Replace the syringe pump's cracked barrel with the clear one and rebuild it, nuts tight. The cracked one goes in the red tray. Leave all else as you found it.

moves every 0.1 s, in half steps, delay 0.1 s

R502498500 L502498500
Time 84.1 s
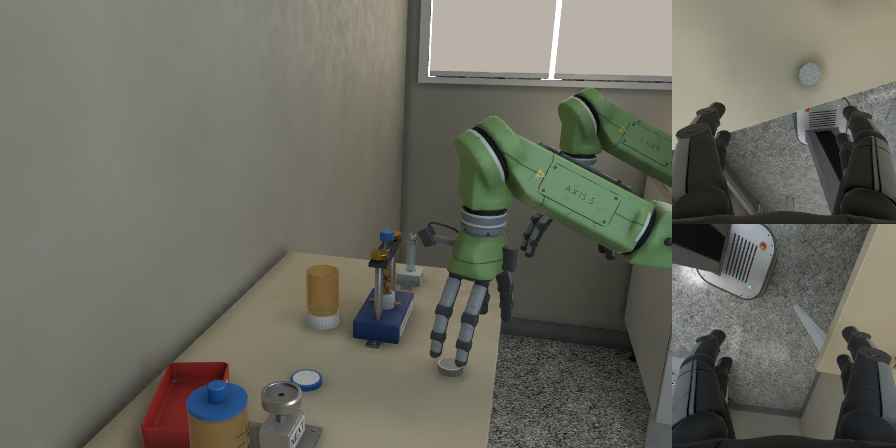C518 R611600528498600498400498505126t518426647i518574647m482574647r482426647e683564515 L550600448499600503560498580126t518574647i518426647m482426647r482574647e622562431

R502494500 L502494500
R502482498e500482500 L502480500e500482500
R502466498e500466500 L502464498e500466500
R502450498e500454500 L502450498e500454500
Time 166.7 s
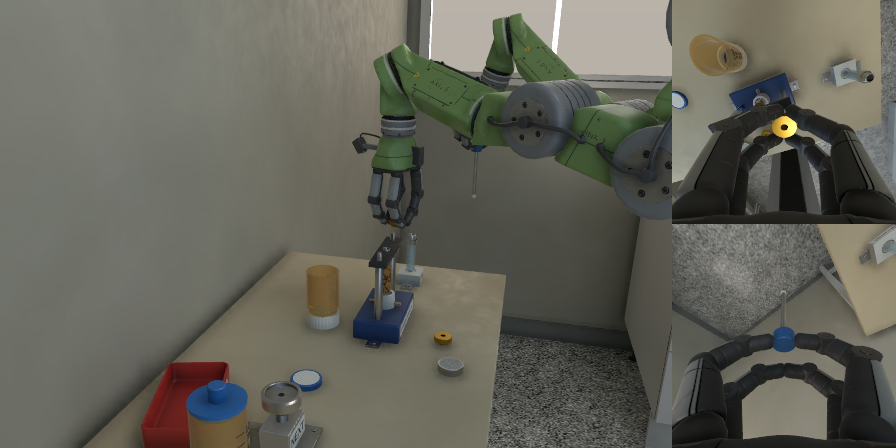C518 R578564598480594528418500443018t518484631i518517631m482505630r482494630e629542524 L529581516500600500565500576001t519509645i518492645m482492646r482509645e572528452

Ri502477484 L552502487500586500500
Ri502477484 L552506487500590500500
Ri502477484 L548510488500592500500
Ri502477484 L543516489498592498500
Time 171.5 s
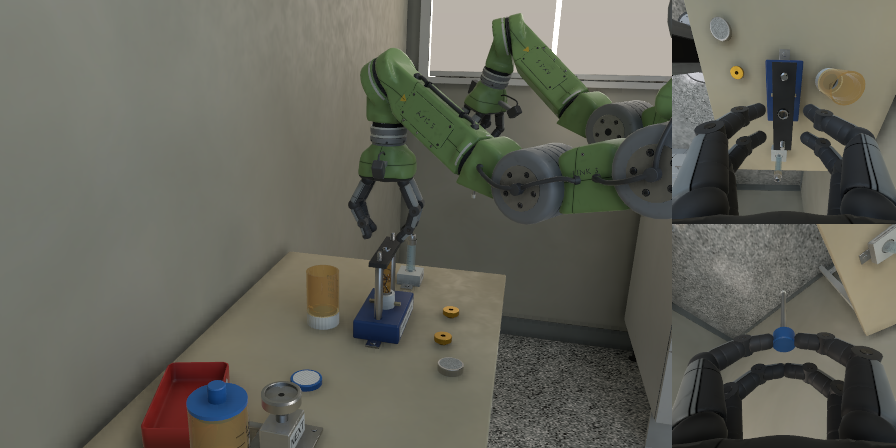C518 R578564598480594528418500443018t518484631i518517631m482505630r482494630e629543525 L523582504500600500404500529041t519529647i518471647m482471647r482529647e569548448

Ri502477484
Ri502477484
Ri502477484
Ri502477484
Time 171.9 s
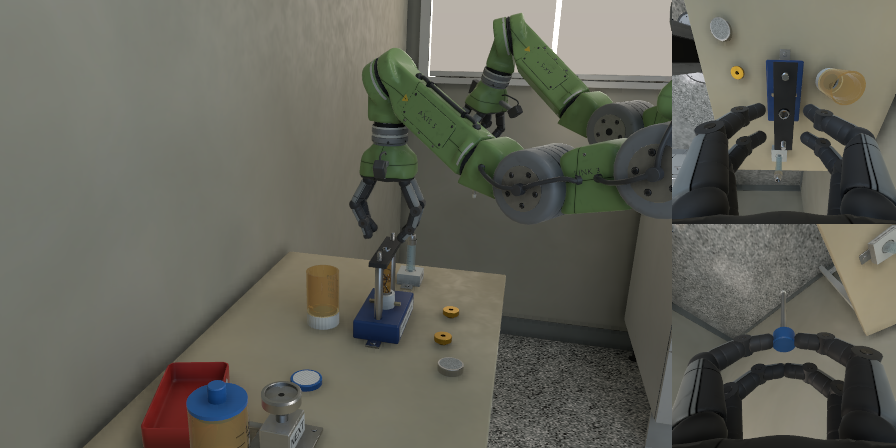C518 R578564598480594528418500443018t518484631i518517631m482505630r482494630e629543525 L524582504500600500404500529041t519529647i518471647m482471647r482529647e569548448

Ri502477484 L500498498
Ri502477484
Ri502477484 Le508464490
Ri502477484
Ri502477484
Ri502477484 L501504496
Ri502477484 L501512496
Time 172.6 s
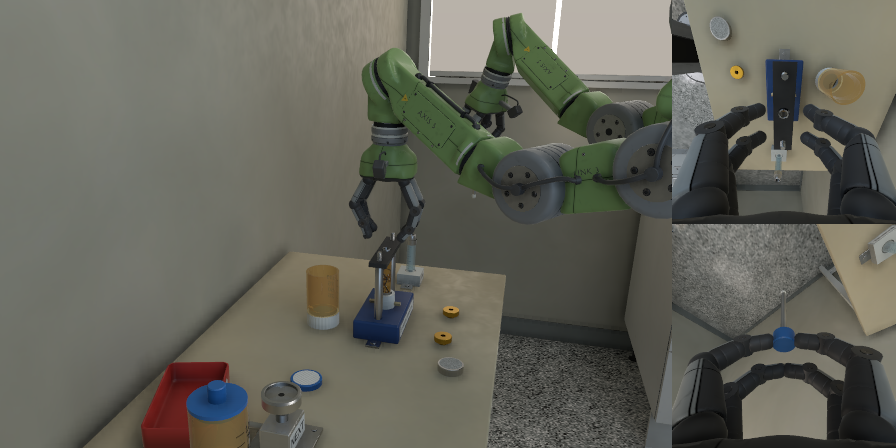C518 R578564598480594528418500443018t518484631i518517631m482505630r482494630e629543525 L524582505500600500404500529041t519529647i518471647m482471647r482529647e569548449

Ri502477484 L501522496e500512498
Ri502477484 L501532496e501512496
Ri502477484 L501532496e503510495
Ri502477484 L501526496
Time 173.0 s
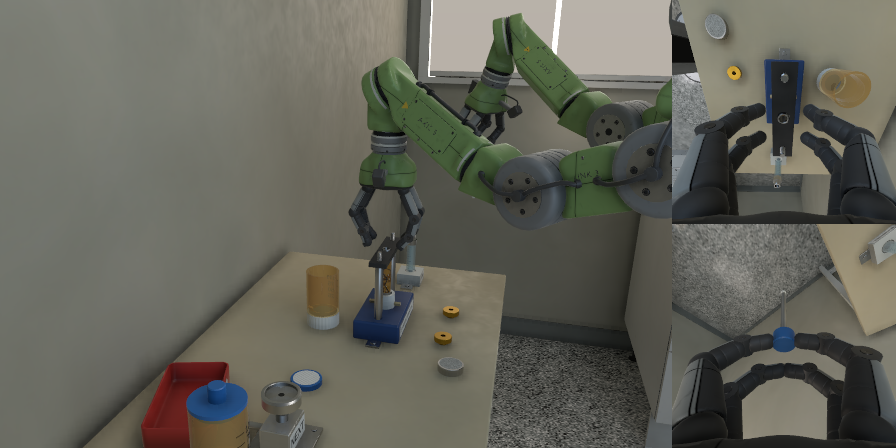C518 R578564598480594528418500443018t518484631i518517631m482505630r482494630e629543525 L524587505500600500404500529041t519529647i518471647m482471647r482529647e570550448

Ri502477484 L500516498
Ri502477484
Ri502477484
Ri502477484
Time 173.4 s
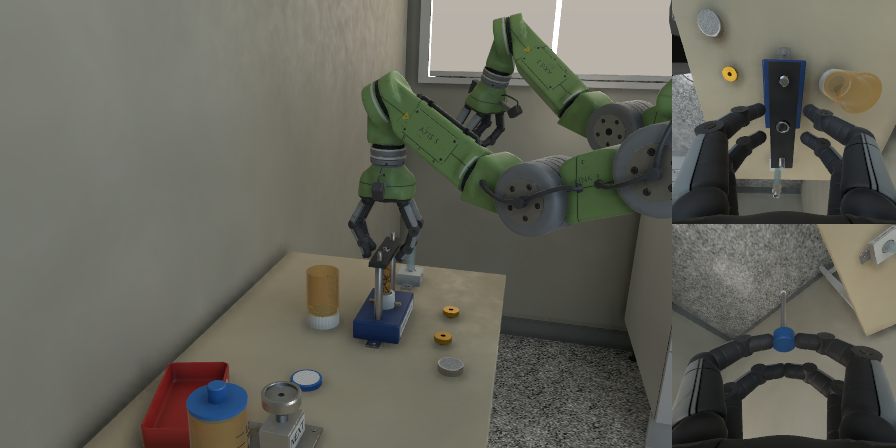C518 R578564598480594528418500443018t518484631i518517631m482505630r482494630e629543525 L523591505500600500404500529041t519529647i518471647m482471647r482529647e570552447

Ri502477484 Lt500495500i500506500m500505500r500495500
Ri502477484
Ri502477484 Lt500495500i500506500m500505500r500495500
Ri502477484 Lt500495500i500506500m500505500r500495500
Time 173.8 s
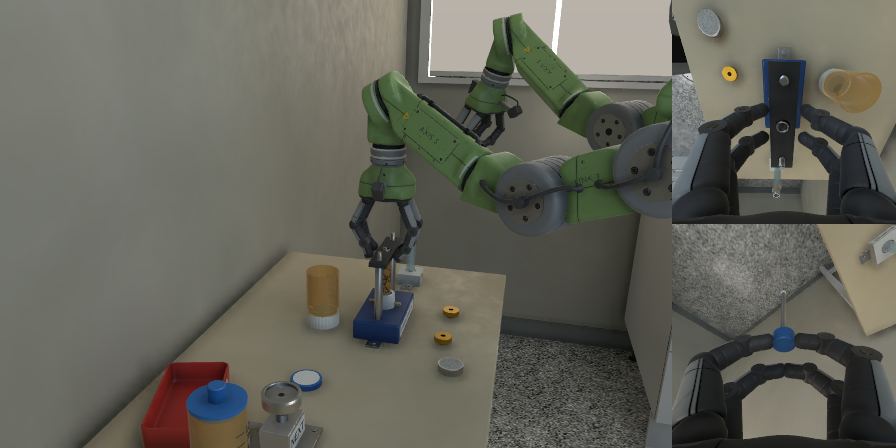C518 R578564598480594528418500443018t518484631i518517631m482505630r482494630e629543525 L523591505500600500404500529032t519524647i518476647m482475647r482525647e570552447

Ri502477484 Lt500495500m500505500r500495500
Ri502477484 Lt500498499i500504498m500502499r500498499
Ri502477484 Lt500493497i500512495m500510496r500490496
Ri502477484 Lt500487494i500521491m500519492r500481492
Ri502477484 Lt500483493i500525489m500523490r500476490
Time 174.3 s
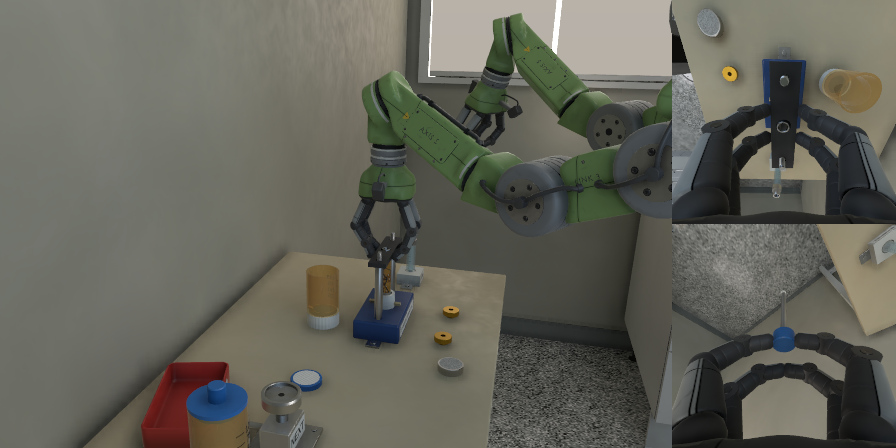C518 R578564598480594528418500443018t518484631i518517631m482505630r482494630e629543525 L524591505500600500404500529026t519521646i518479647m482478646r482521646e570552447

Ri502477484 Li500525490m500522491r500478491
Ri502477484 L501490496t500485494
Ri502477484 L501476496
Ri502477484 L501464496
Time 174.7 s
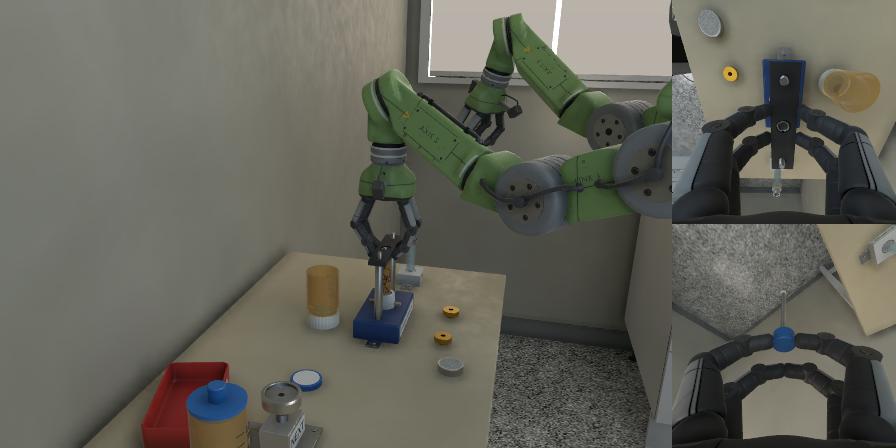C518 R578564598480594528418500443018t518484631i518517631m482505630r482494630e629543525 L524590505500600500404500529024t519520646i518480646m482479645r482520645e570551447

Ri502477484 L500462498
Ri502477484 L500470498
Ri502477484 L501484496
Ri502477484 L503494497
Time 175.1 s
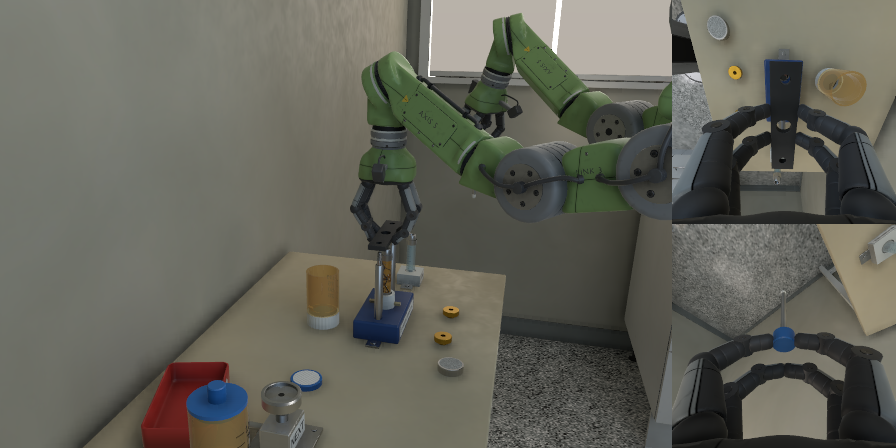C518 R578564598480594528418500443018t518484631i518517631m482505630r482494630e629543525 L523584505500600500404500529024t519520646i518480646m482479645r482520645e570547448

Ri502477484
Ri502477484
Ri502477484
Ri502477484 L503498497
Ri502477484 L514498493
Ri502477484 L531500490
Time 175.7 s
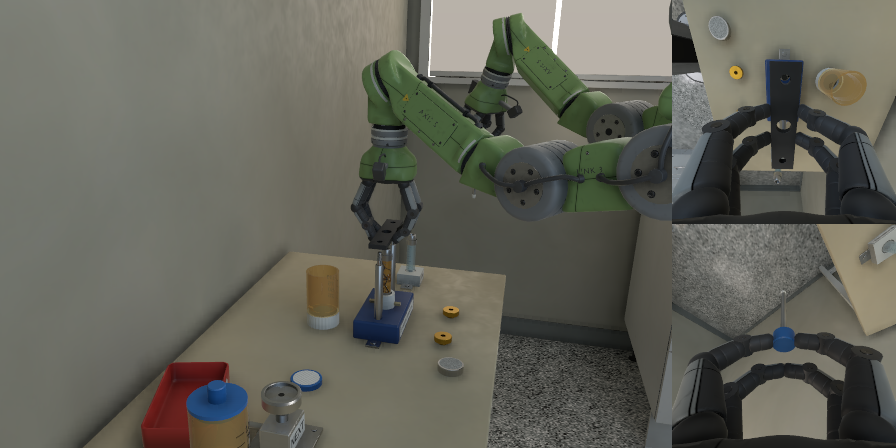C518 R578564598480594528418500443018t518484631i518517631m482505630r482494630e629543525 L524583505500600500404500529024t519520646i518480646m482479645r482520645e570547448

Ri502477484 L561502484
Ri502477484 L584508479500502500500
Ri502477484 L590530478
Ri502477484 L580554480
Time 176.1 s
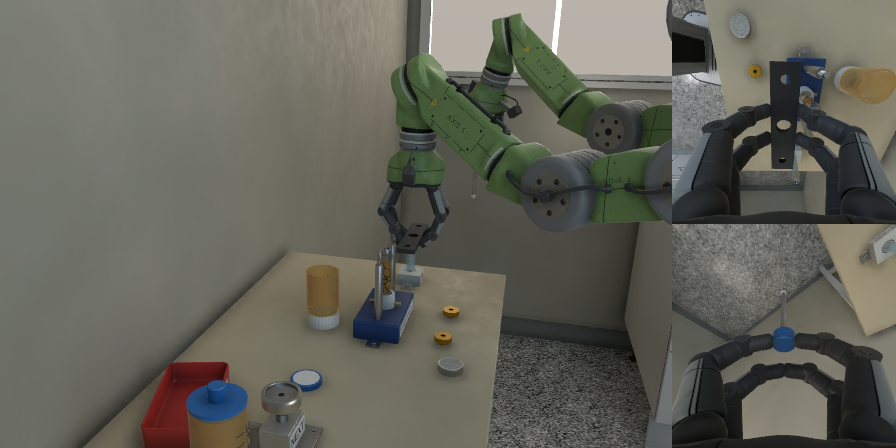C518 R578564598480594528418500443018t518484631i518517631m482505630r482494630e629543525 L537585502499600500404499529024t519520646i518480646m482479645r482520645e577549443

Ri502477484 L561584484
Ri502477484 L539604490498500500500
Ri502477484 L524610493
Ri502477484 L518602494
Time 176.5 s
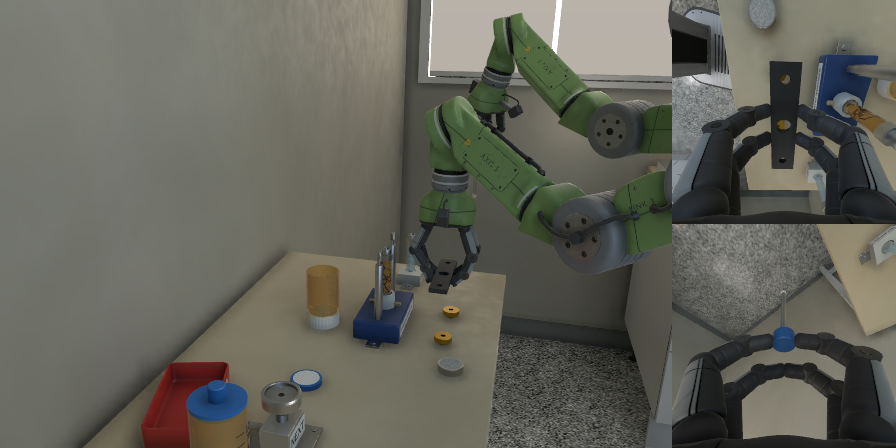C518 R578564598480594528418500443018t518484631i518517631m482505630r482494630e629543525 L549603499499600499404499529024t519520646i518480646m482479645r482520645e586560436

Ri501477484 L513578495
Ri501477484 L507552495
Ri501477484 L503532495
Ri501477484 L501524496t500488496i500518494m500517495r500483494
